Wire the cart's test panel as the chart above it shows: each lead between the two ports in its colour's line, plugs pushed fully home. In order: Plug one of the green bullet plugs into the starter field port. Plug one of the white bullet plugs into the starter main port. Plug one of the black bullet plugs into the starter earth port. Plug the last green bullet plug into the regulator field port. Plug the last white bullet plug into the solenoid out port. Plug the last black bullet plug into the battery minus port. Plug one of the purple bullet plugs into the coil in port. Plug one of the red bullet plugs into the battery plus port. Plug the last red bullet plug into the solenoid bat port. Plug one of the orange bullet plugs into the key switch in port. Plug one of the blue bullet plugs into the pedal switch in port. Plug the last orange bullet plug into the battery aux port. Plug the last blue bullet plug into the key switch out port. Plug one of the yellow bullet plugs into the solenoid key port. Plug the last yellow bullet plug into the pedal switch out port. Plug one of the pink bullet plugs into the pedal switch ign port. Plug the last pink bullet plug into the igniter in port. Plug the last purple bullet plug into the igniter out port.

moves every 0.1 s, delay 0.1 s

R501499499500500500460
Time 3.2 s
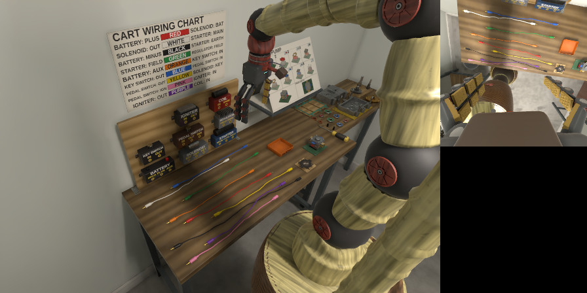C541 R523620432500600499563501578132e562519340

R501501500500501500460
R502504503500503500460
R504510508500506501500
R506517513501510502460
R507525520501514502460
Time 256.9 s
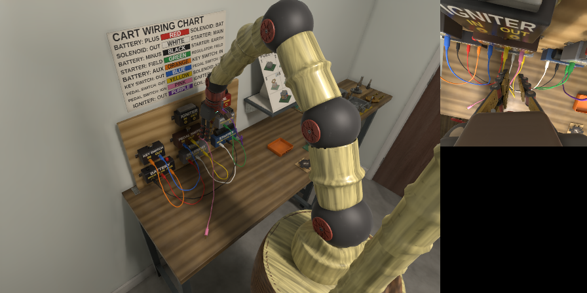C541 R483675466482598508547501589020e534539390

R516486458498471500500
R514489458498472500500
R508498458498472499500
R501507458498471499500
R494516459498471499500
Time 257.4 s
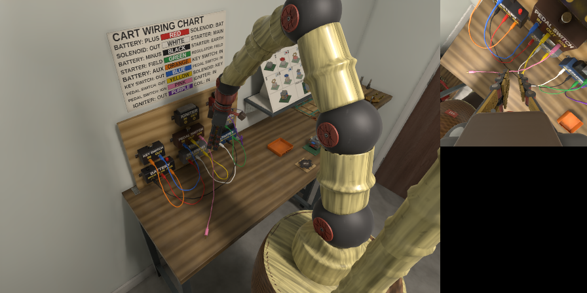C541 R488673446480598497500503600020e539533381

R490521460498472499500
R488523459498472500500
R489523459499472500500e481508503
R490523459499472500500e479508503
R490523460499472500500e477511503
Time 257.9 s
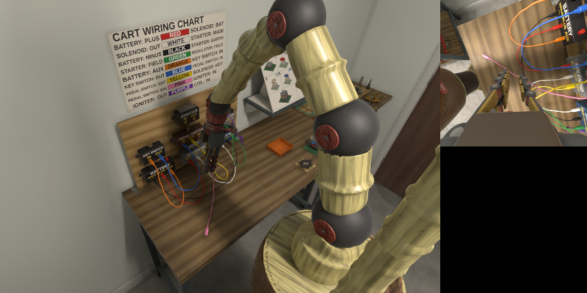C541 R482686425486598486450505586020e531536380

R492524460499472499500e476513502
R493524461499473499500e476514500
R496525462499473500500e476515500
R500527462499472500500e477515500
R502526464499473500500e476515499
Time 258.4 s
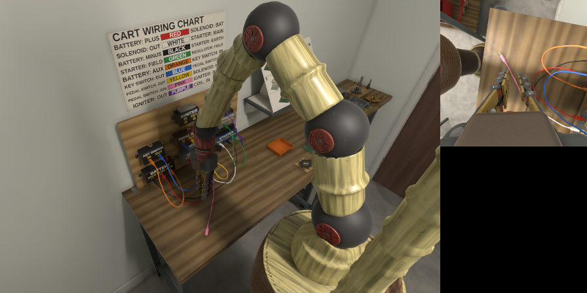C541 R479702402498598480411507544020e519542379

R503525466499475499500e475516499
R503522471499478499500
R502517478499483500500
R502511485500489500500
R502506491500493500500
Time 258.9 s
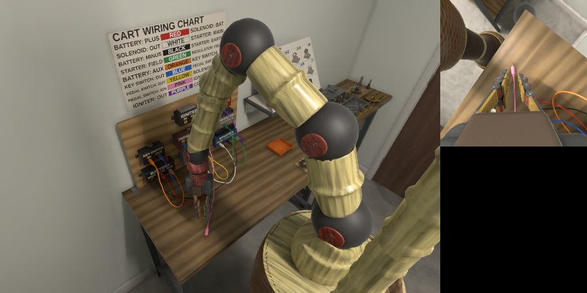C541 R479712389507598480401509513020e509548377

hold
R501499500
hold
hold
hold
hold
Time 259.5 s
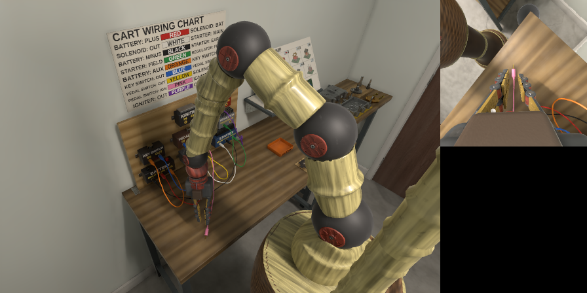C541 R479713389507598480401509512020e508548377

R502498501
hold
R502499501
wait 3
R502503501
R503509501
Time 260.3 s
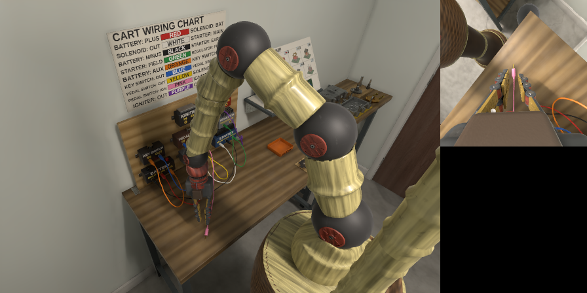C541 R480713389507598480401509512020e508549377

R504519503
R505527504
R505532504
R505533503500500501500
R505527501
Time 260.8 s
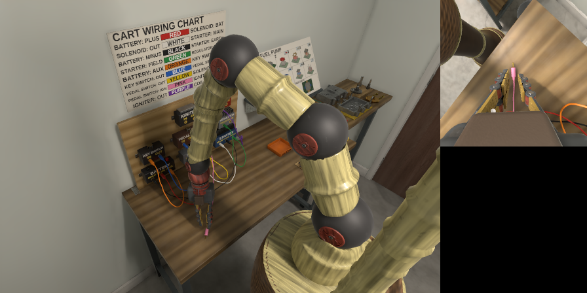C541 R481727391507598479401510512020e502561385

R504518500
R502510500
R503507499
hold
R502501500500500500480
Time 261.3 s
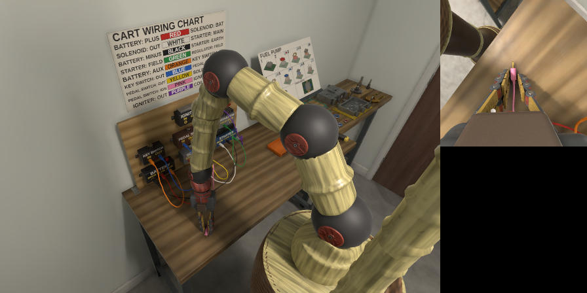C541 R482735391506598479401509512020e500566387

hold
hold
hold
R502501500
hold
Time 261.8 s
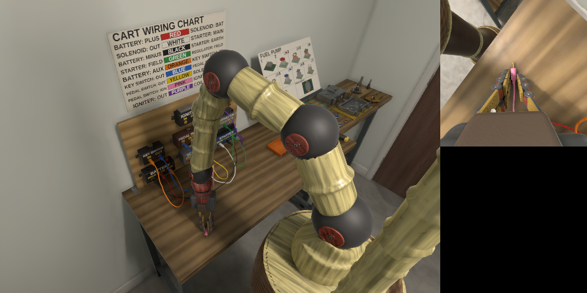C541 R483735391507598479401509512012e500566387

hold
hold
hold
hold
R499494501
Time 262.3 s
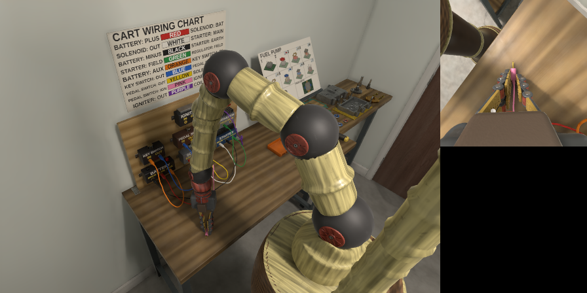C541 R483735391507598479401510512011e500566387

R498487501500501501500
R499476504500504501500
R499467508500508501500
R499463516500515501500
R499465524500522500500
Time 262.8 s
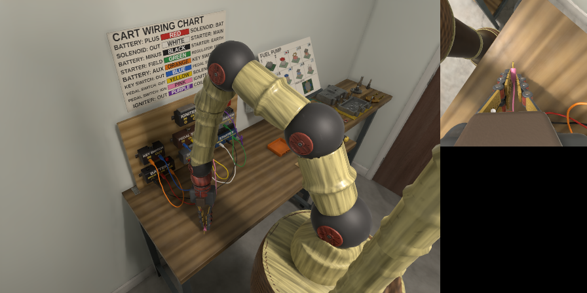C541 R481722395502598479403508525011e507556385

R498465529500526500500
R497465530500527501500
R497465531501528501500
R498465530501528501500
R497464530501528501500
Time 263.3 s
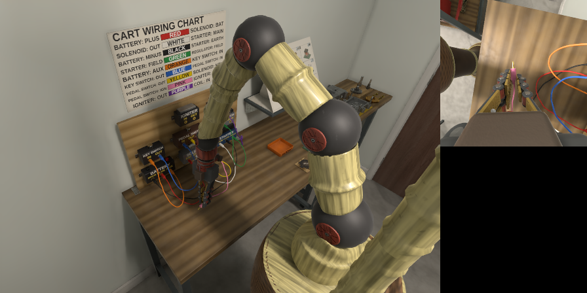C541 R479704411491598482428506569011e520545384

R498464530501527500500
R498465530501527500500
R497465530501528501500
R497464530501528501500
R497464530501528500500
